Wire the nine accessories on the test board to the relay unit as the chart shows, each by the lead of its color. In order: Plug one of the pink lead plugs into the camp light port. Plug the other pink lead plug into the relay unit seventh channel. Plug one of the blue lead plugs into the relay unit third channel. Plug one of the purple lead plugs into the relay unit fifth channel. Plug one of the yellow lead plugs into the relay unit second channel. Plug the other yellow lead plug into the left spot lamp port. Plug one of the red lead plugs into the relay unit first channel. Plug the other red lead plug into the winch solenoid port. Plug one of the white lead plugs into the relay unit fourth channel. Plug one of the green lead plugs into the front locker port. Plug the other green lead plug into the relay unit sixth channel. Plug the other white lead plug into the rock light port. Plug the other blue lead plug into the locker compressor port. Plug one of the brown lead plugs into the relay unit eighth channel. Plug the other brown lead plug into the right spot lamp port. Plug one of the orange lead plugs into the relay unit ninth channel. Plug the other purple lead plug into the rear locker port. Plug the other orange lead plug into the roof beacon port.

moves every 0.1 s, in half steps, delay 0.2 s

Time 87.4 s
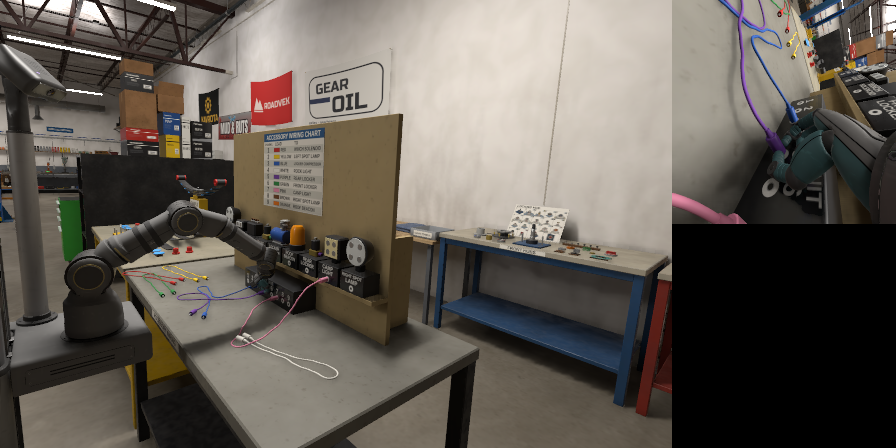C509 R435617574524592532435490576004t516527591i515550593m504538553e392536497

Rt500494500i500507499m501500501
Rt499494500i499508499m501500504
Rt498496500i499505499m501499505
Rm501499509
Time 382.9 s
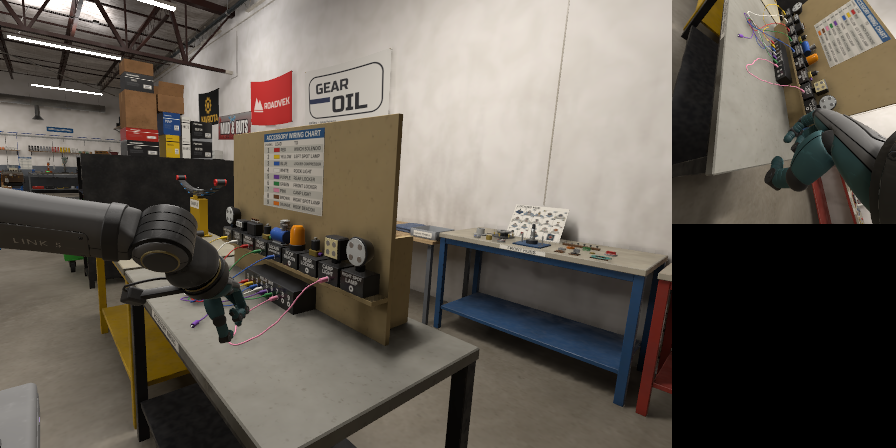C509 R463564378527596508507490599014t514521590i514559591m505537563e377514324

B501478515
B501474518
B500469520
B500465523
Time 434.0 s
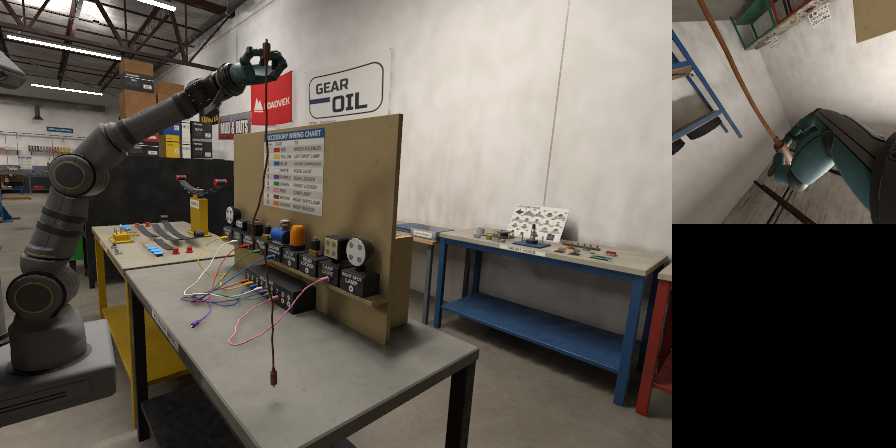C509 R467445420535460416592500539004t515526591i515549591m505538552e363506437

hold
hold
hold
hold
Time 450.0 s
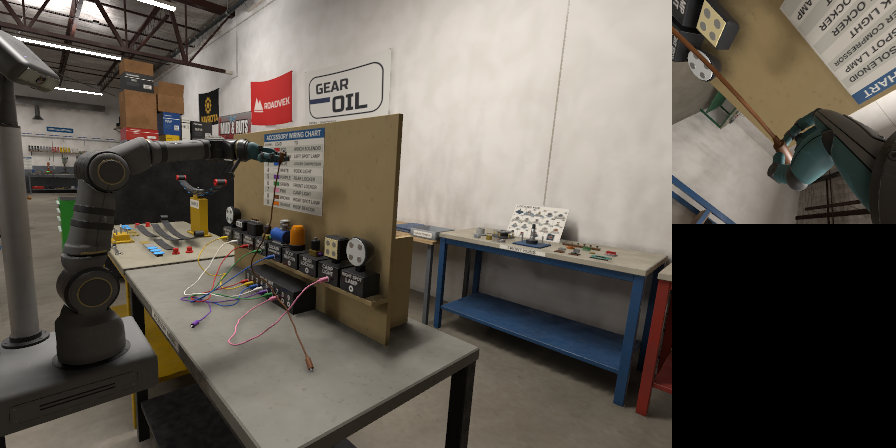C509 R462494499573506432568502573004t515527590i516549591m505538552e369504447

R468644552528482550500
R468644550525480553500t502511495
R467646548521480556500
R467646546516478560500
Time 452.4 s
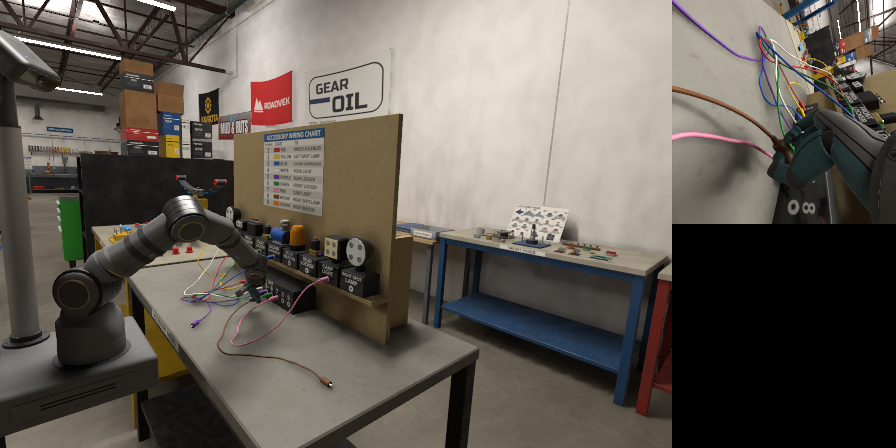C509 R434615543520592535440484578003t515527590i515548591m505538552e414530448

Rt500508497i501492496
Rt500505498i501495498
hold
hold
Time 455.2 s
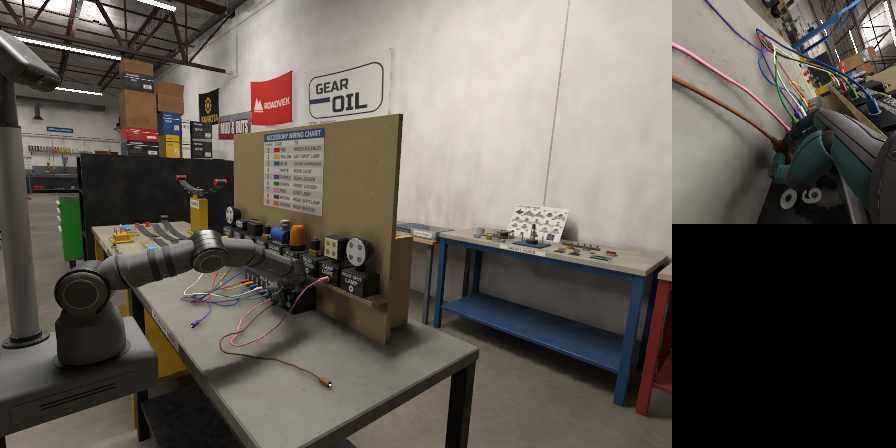C509 R450619549502595530430480568004t514526590i515549591m505538552e420552464

hold
R502498501t500508497i501493497
Rt500509496i501492496
Rt500510496i502491496
Rt501513494i503489494
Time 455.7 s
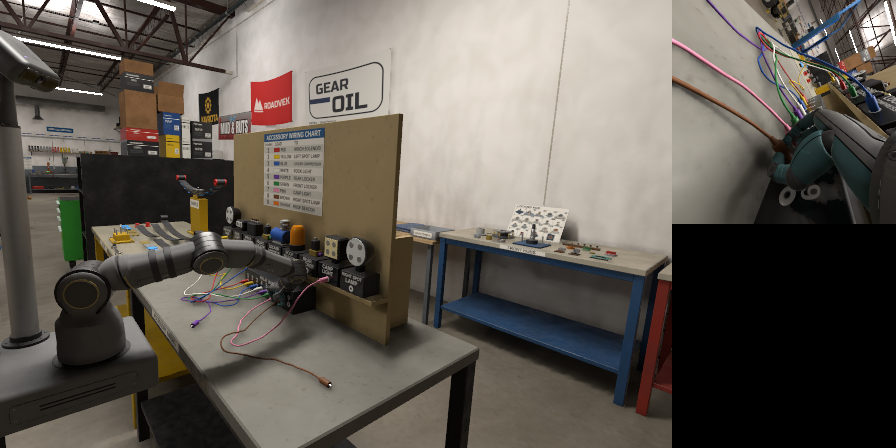C509 R451620549502595530430480568004t515526591i515549591m505538552e420554465

R505498503t501518490i503485490
R505496505i504484489
R510496506
R512494507i504483489
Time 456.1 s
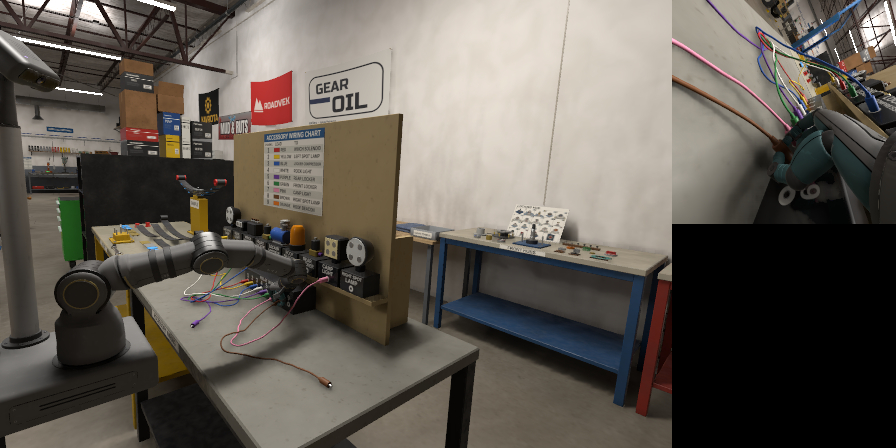C509 R451620549502595530430480568003t515527590i515549591m505538552e420554465

R515496508
R515496508
R517496510
R517498510
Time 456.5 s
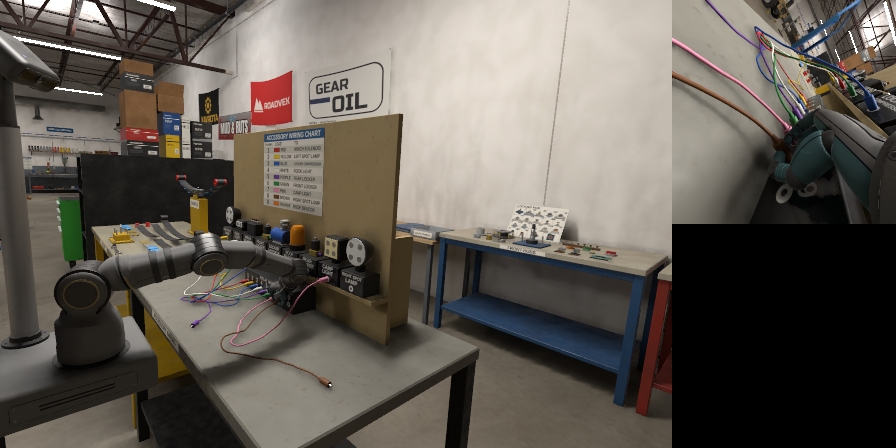C509 R452619550502595530430480568003t516528590i515549591m505538552e420555466

R514498507
hold
hold
hold
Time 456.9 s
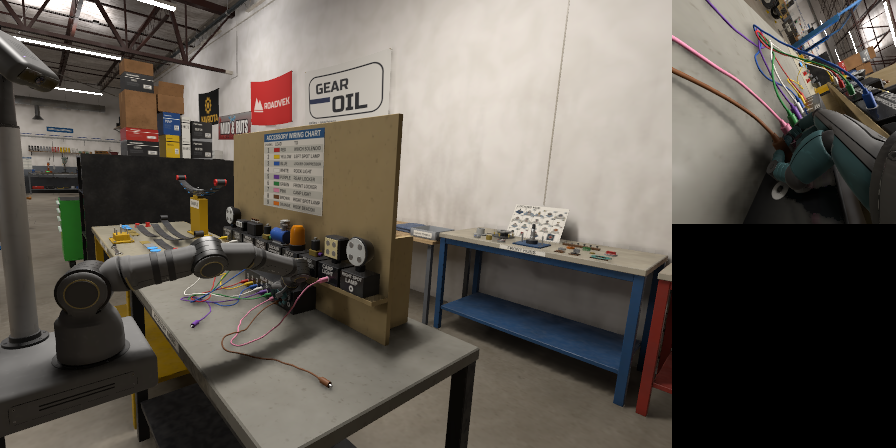C509 R453619551502595530429480568002t517528589i515549591m505538552e420557468

hold
R508498500
R503498497t499513495i503486492
Rt499504499i501495498
R503500497t500499500i500501500
hold
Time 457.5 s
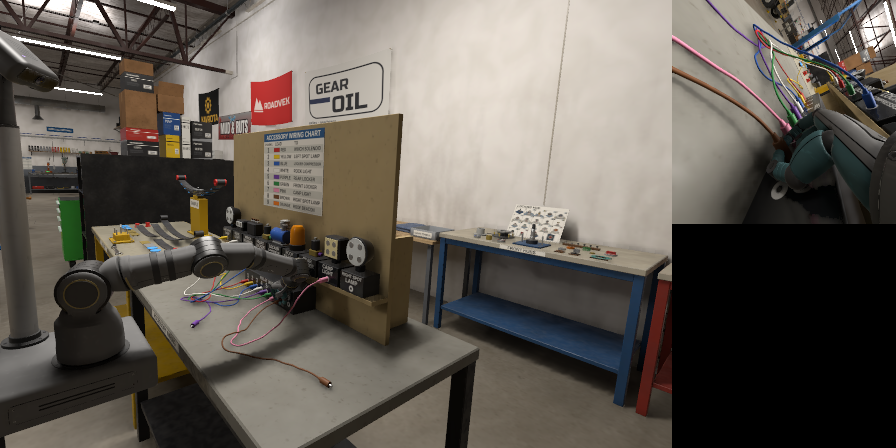C509 R453619551502595530430480568002t517528589i515549591m505538552e420557468

Rt500498499i500501499
Rt500497500i500501499
Rt499493500i499506499m500500502
Rt498494501i499507499m500499505
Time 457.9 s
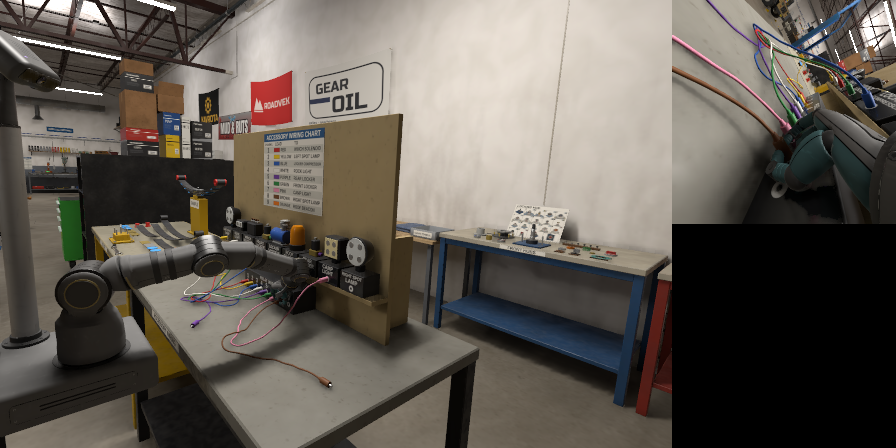C509 R453619551503595530430480568005t517527590i515552592m505538552e420556467

Rt498496501i499507500
R499498498i499502501m500500505
Ri500500501m500500505
Rt499500500
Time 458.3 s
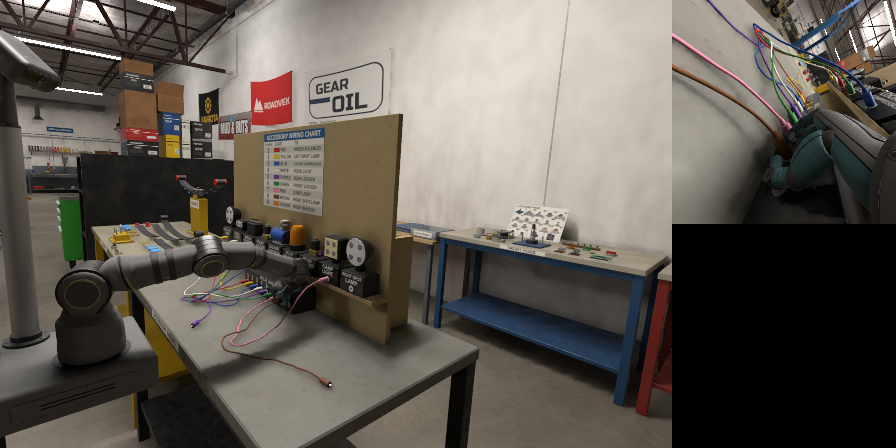C509 R453619551502595530430480568014t515521590i514559591m505537556e420556467

Rm500499503
hold
Rm500500501
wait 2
R498474492
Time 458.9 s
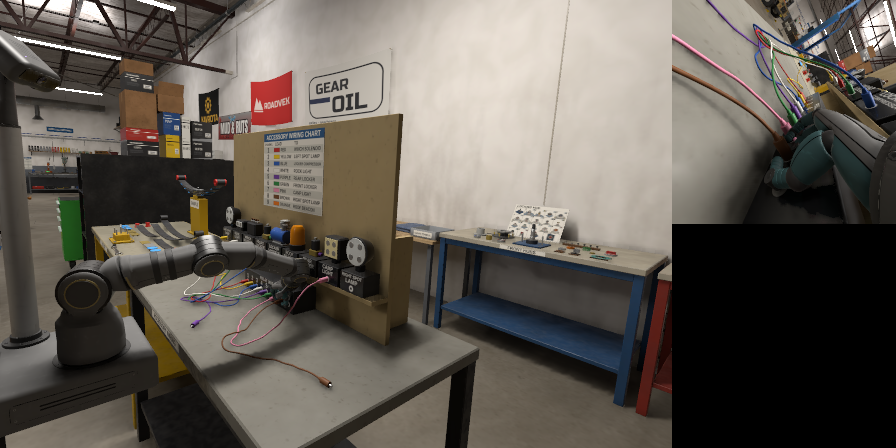C509 R453619550502595530430480568014t514521590i514559592m505536562e420556467

R494446485
R485410475
R475386469
R466368466
R459360463
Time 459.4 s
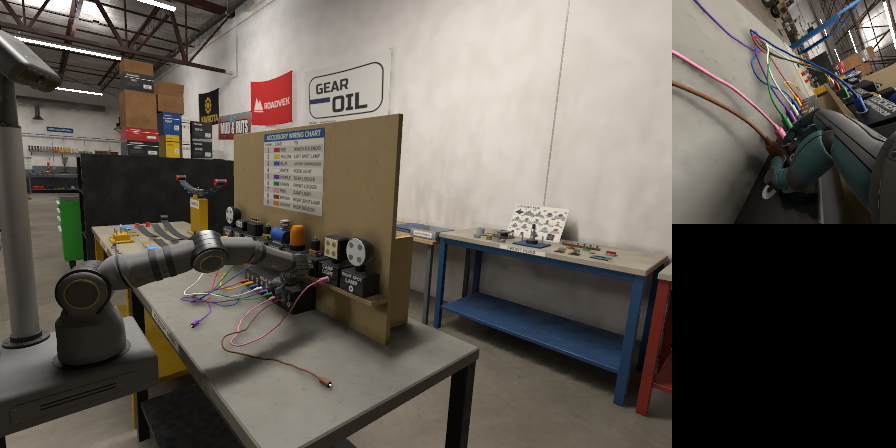C509 R452611548503595530430480568014t514521590i514559592m505537562e419547463

R457358462
R457362464
R463378469
R469398475
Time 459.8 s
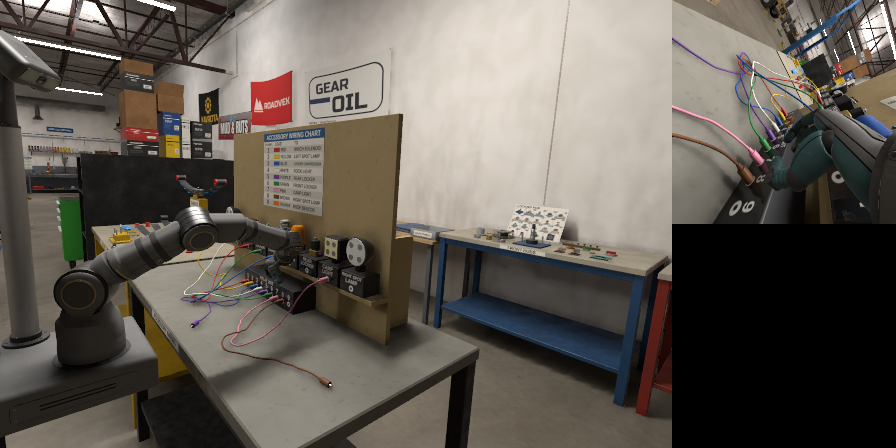C509 R447593544503595531430480569014t514521590i514559592m505537562e415535457

R479432483
hold
hold
hold
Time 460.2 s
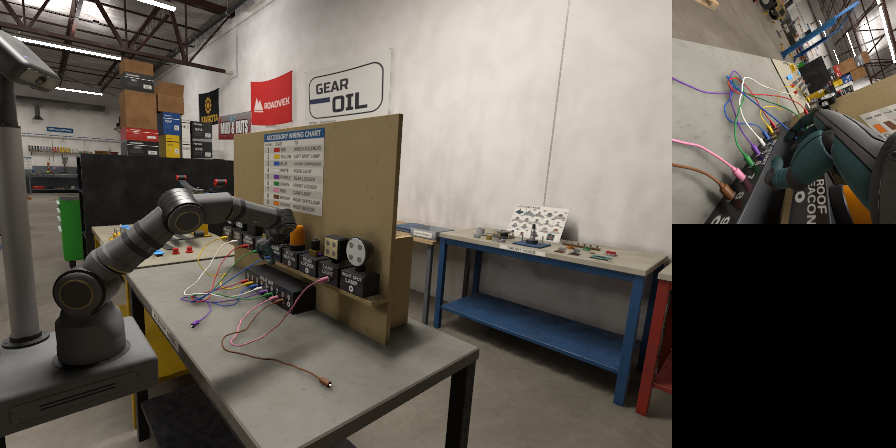C509 R442577540503595530430480568014t514521590i514559592m505537562e409525452

hold
hold
B500501500
B500509500
B501523500
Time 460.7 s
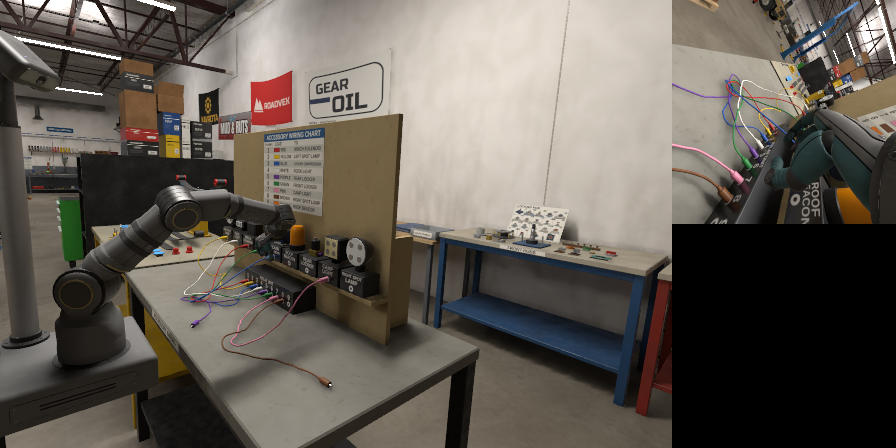C509 R441575539502595530430480568014t514521590i514559592m505537562e409524452

B501540500
B501552500
B501557499
B502554499
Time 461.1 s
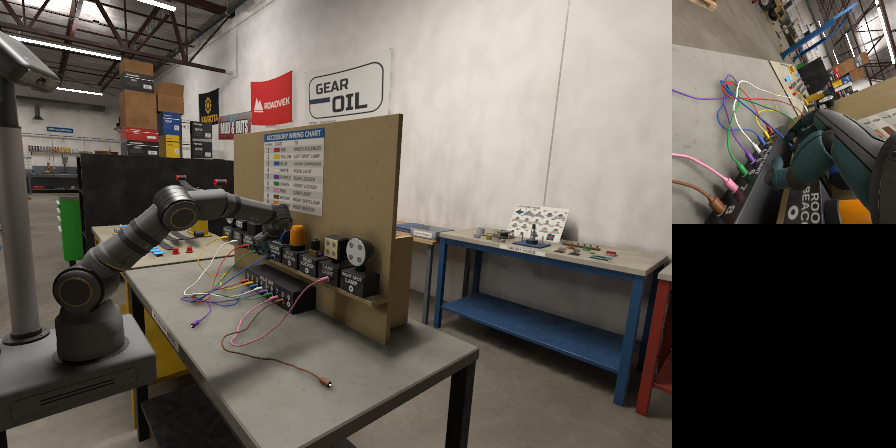C509 R435575547502595530430480568014t514521590i514559592m505537562e400524463

B501545499
B501530500
B500514500
hold
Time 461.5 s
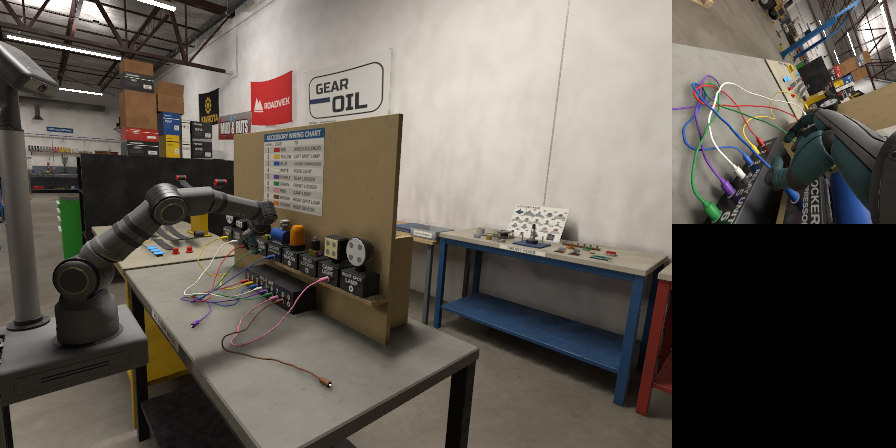C509 R423575562503595530430480568014t514521590i514559592m505537562e391524475

hold
hold
hold
hold
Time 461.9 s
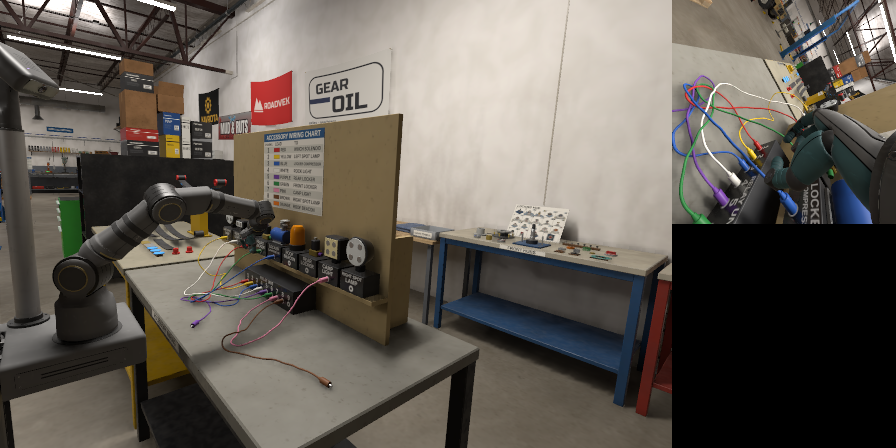C509 R422575564502595530430480569014t514521590i514559592m505537562e388524477

hold
R517500471499510498500
R534502441499520496500
R556502406498534494500
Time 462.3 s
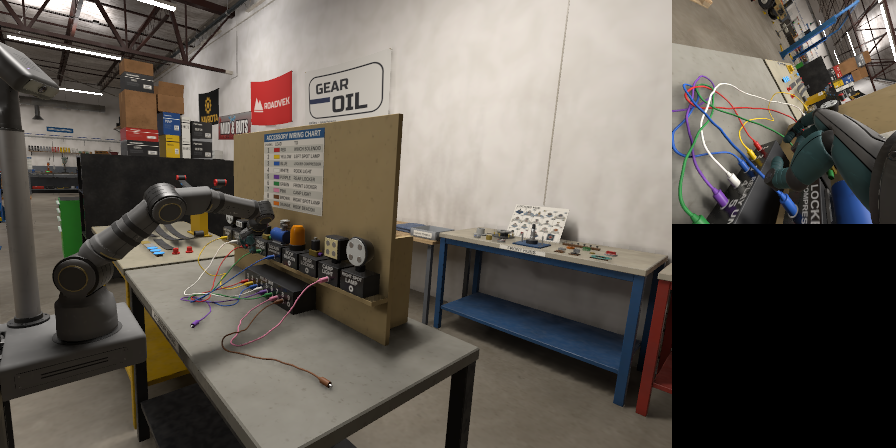C509 R421575565502595530430480568014t514521590i514559592m505537562e388524477

R568504384497542495500
R576504372496546493500
R578506365496548493500
R579506363496548493500
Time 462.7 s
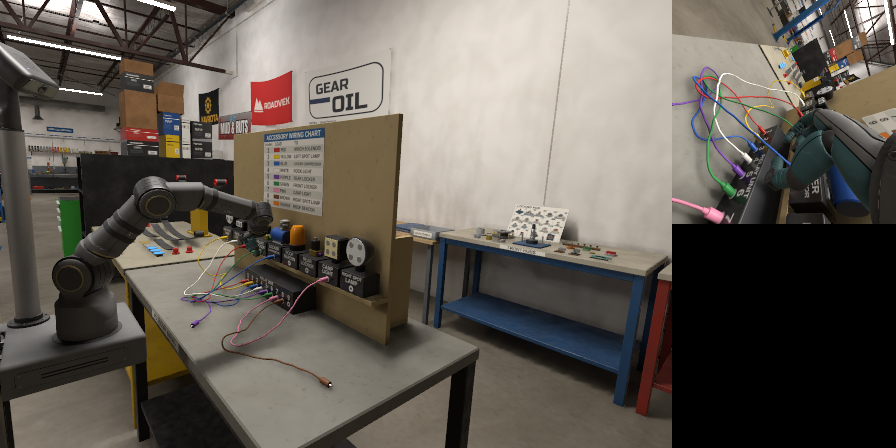C509 R429576552510595529441482579014t514521590i514559592m505537562e385520471

R579506363496550493500
R581506362494550493500
R582508364494550493500
R582508364494550493500
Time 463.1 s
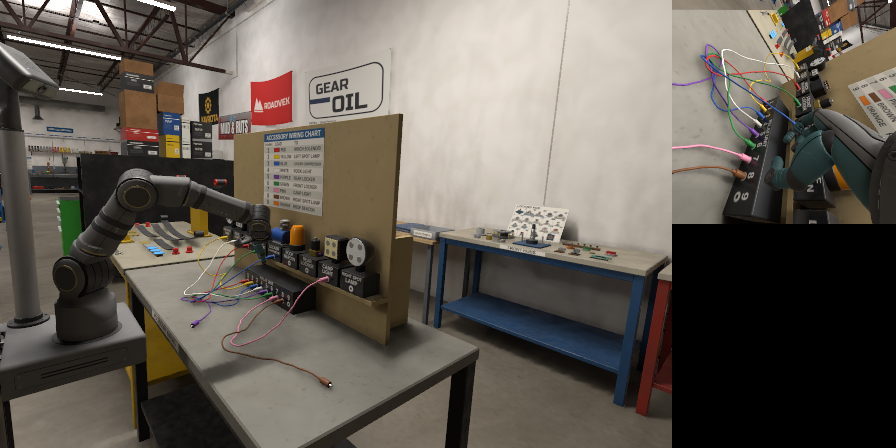C509 R442576532520595523462485591014t514521590i514559592m505537562e380515462

R582510364494550493500
R580510365494550493500
R582512364492550494500
R582514366492550494500
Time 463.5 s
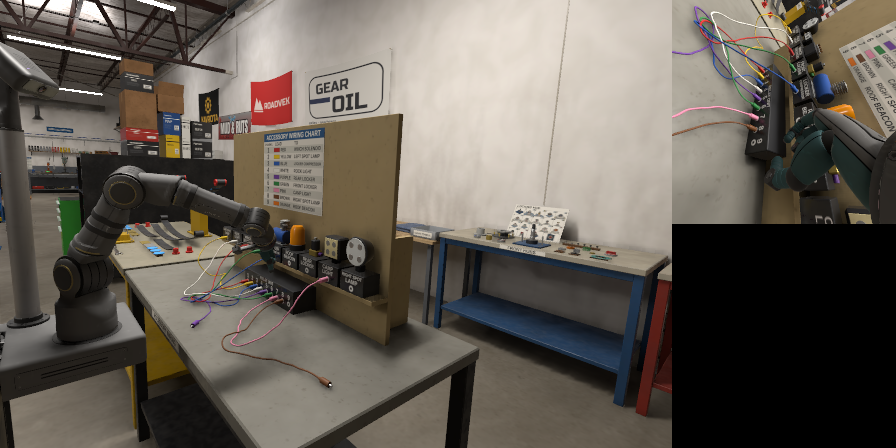C509 R454578512528595515486489598014t514521590i514559592m505537562e376513458

R582516366492548494500
R580518367493548496500
R582518366493548496500
R582518366493550496500
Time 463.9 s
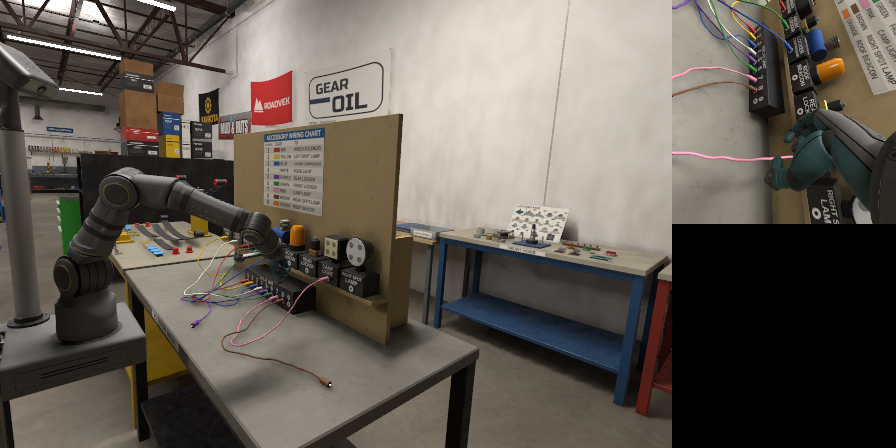C509 R467580492533594504511492599014t514521590i514559592m505537562e377514454

R582520366491550496500
R582520366491550496500
R581522369491550496500
R583522368491550496500
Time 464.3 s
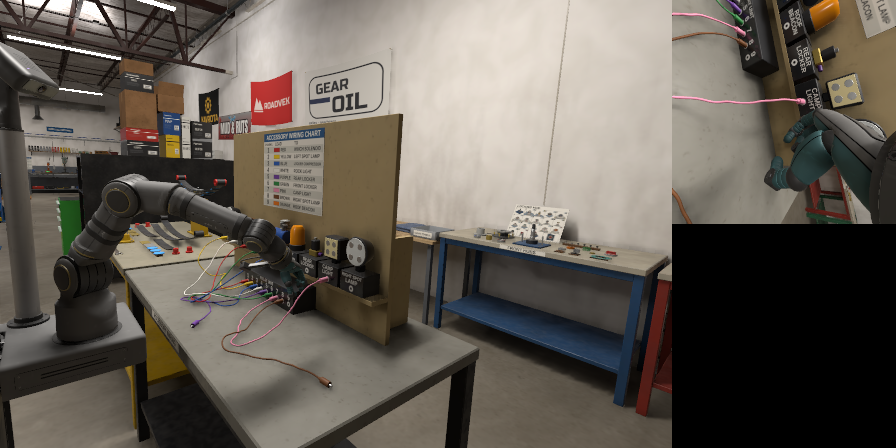C509 R479583472534594492535496593014t514521590i514559592m505537562e381518451

R581528371491548496500
R576548380491544496500
R567574395493538496500
R548604425495528495500
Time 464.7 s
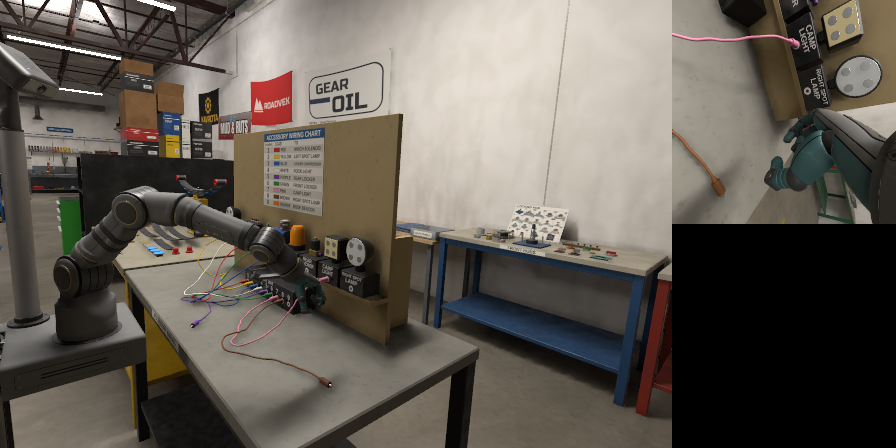C509 R492586452531593480558499582014t514521590i514559592m505537562e388524449

R529624455495518497500
R513624480
R504606493
R502572499
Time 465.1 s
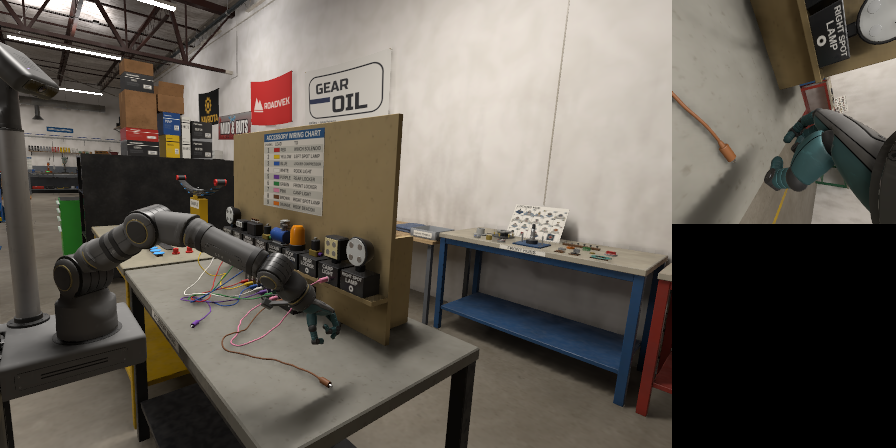C509 R499601440529592473569500573014t514521590i514559592m505537562e395534446

hold
hold
hold
hold
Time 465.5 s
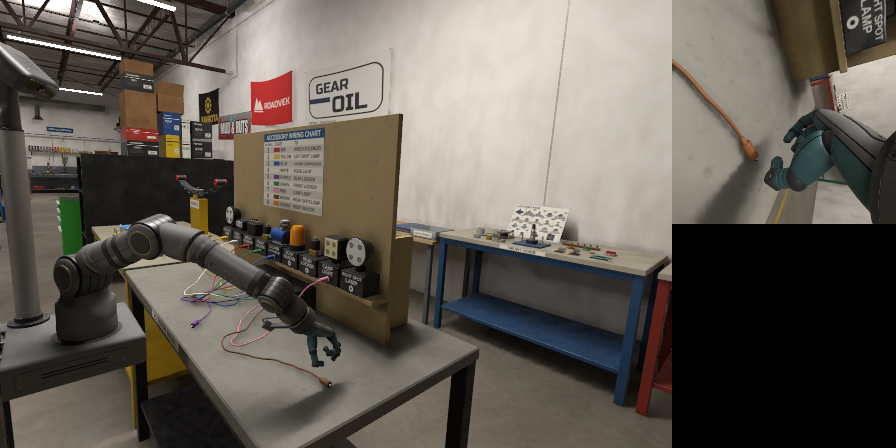C509 R500612439529591472570500572014t514521590i514559592m505537562e398540445

hold
hold
hold
hold
R499500502
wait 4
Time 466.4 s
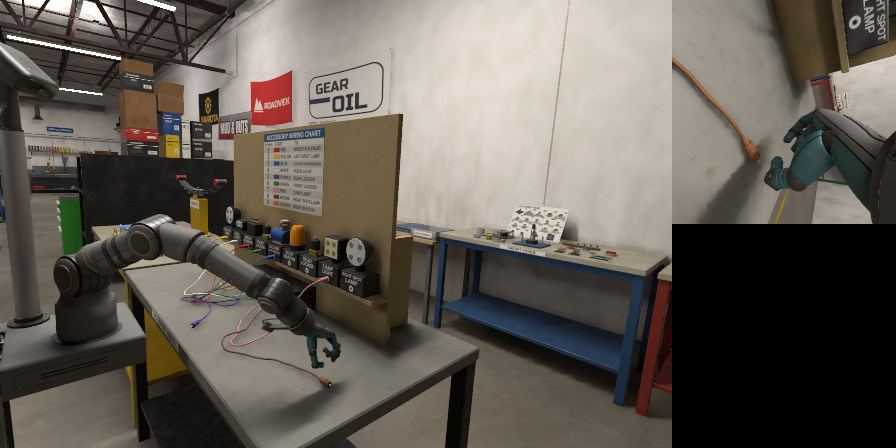C509 R499612440529591472570500572014t514521590i514559592m505537562e398540445

R496520501500496500500
R494542500500492500500
R492558500
R494558500500492500500
R496552499
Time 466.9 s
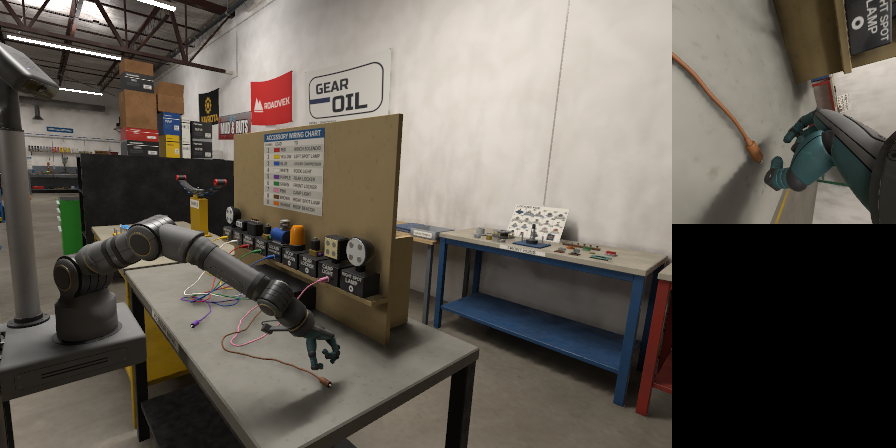C509 R499615440529591472569500573014t514521590i514559592m505537562e398541444

R498544501
R498532501
hold
hold
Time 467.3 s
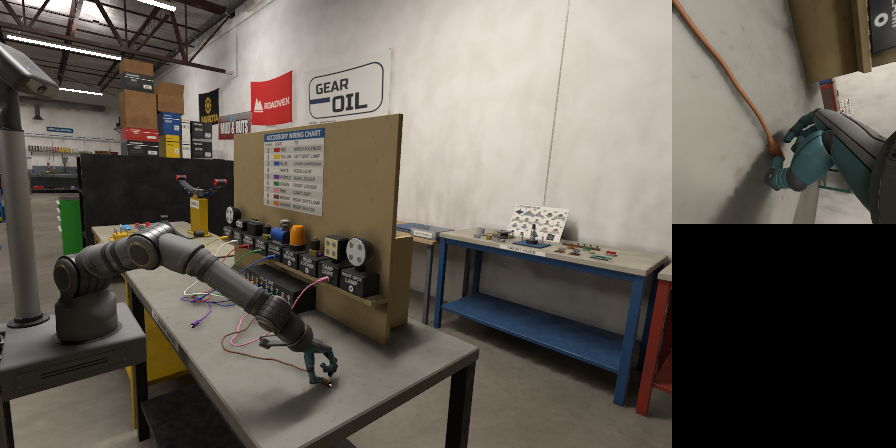C509 R498623440530591473566500575014t514521590i514559592m505537562e399545441

Rt500503500i500497500
Rt500505500i500495500
Ri501495500
Ri501495500
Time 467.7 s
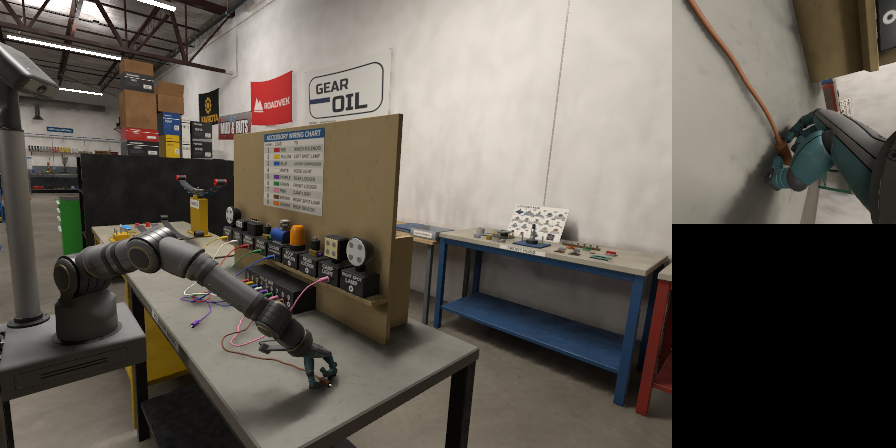C509 R498625440530591473566500575014t514521590i514558592m505537562e399546441

Ri501495500
Rt500501500i500495500
Rt500502500i500495500
Rt500499500i500499500
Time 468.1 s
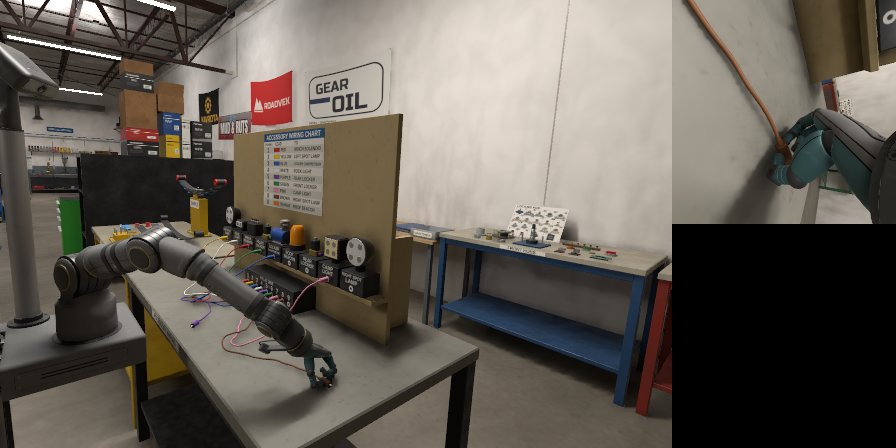C509 R498625440530591473566500575006t514525590i515552591m505537562e399546441

Rt501504498i501496498m500500498
Rt501508496i501493496m500500497
Rt502510495i502491495
Rt501507497i501493497m500500497
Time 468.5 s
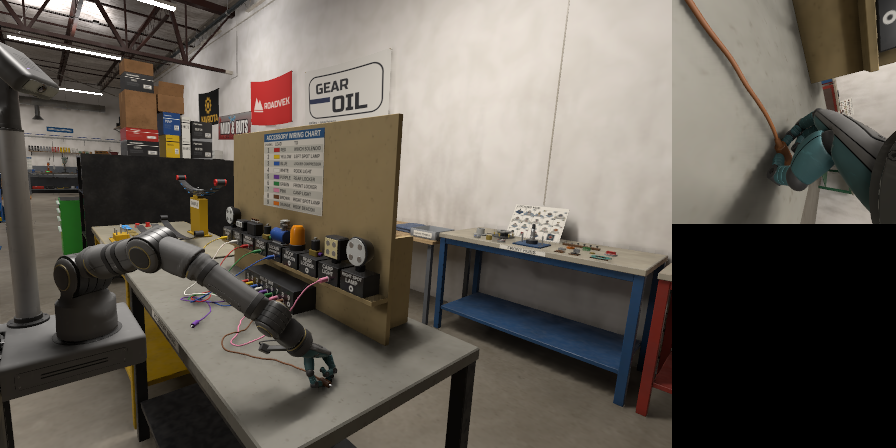C509 R498625440530591473566500575005t514525591i515550591m505537562e399546441

Rt501503499i501496499
Rt500503499m500500497
hold
Rm500500497
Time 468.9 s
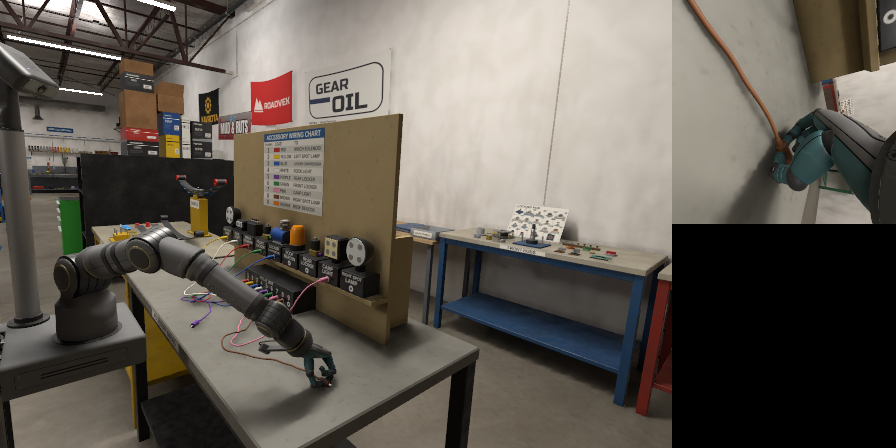C509 R498625440530591473566500575003t515527590i515549591m506537558e399546441

hold
R501496502
R496480507m500500498
R488458516
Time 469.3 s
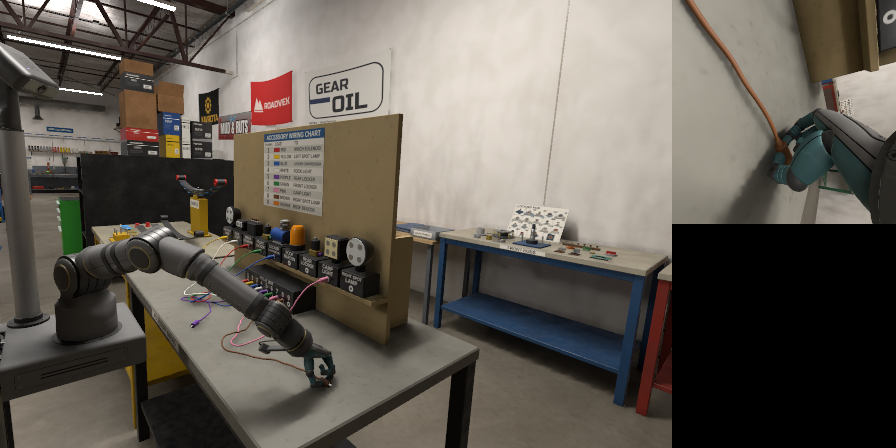C509 R498625440530591473566500575004t515526590i516549591m506537555e399546441

R469444539
R449438563
R430438587
R416438603t501505498i501495497m500501499
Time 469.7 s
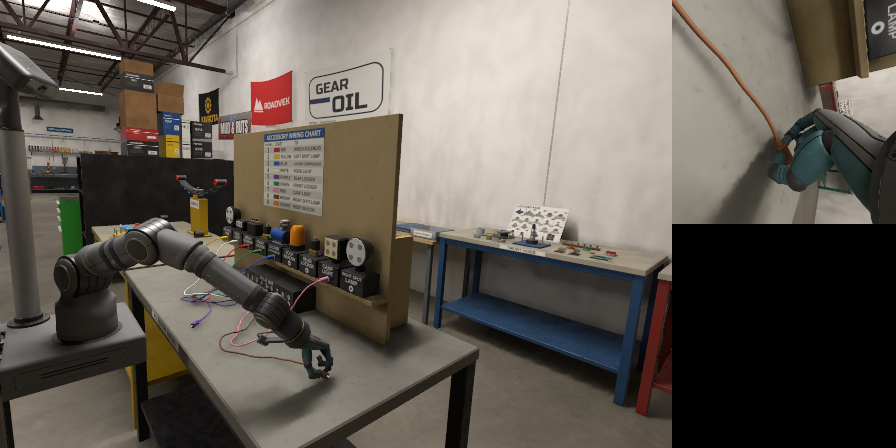C509 R496620442531591473566500575004t514526590i516549591m506537553e397542442

R408438612t501507498i501493497
R405438617t501508497i501492496
R403438617t501509497i501492496
R402438620t501510496i501491495
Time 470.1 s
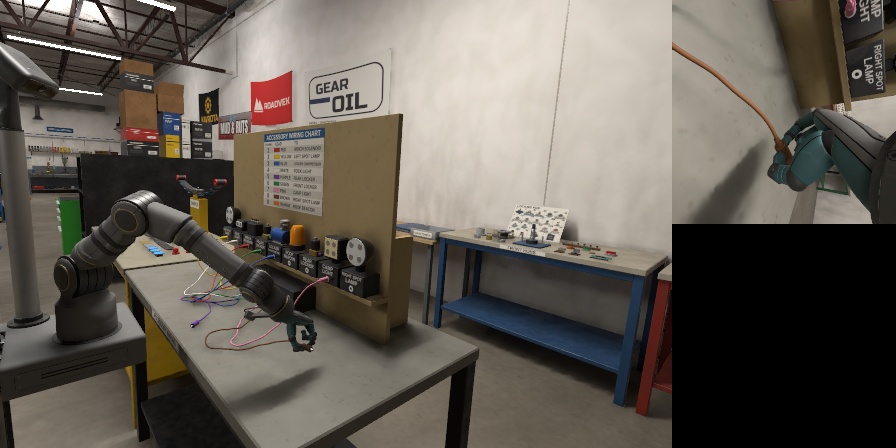C509 R484610457531591473566500575004t515527590i516549591m506538552e389527446

R401438618
R402436620t501511495i502489494
R403436619
R403436619
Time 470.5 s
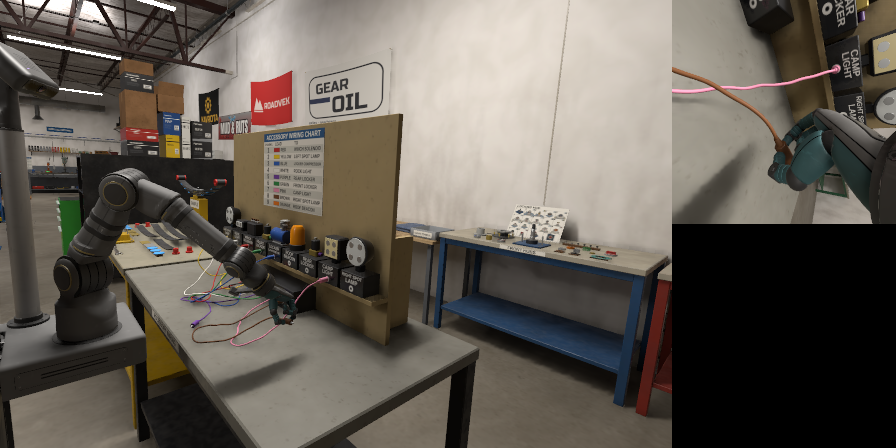C509 R469601474531591473566500575003t514527590i515549591m506538552e377514454

R403436617
R403436617
R408438612
R412440606
